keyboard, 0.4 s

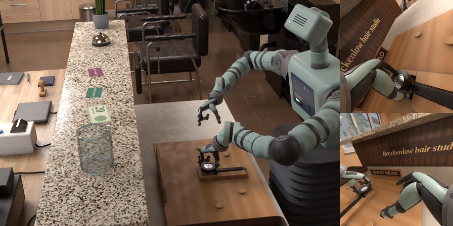R 136 945 1792, 14 57 -81, -99 0 -17, 49, tips 12 -3 104, 13 81 106, 6 36 63. L 119 1018 1574, 1 100 -1, 86 -1 -51, 35, tips 13 -7 105, 12 -73 105, 6 -36 56. Camera 1853, -1 45 89, 100 3 0

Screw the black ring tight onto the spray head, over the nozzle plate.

R> x1 L> a1 f1 s1 e42 x15 thumb -1 0 -1 index 0 1 -1 middle 0 -1 -3
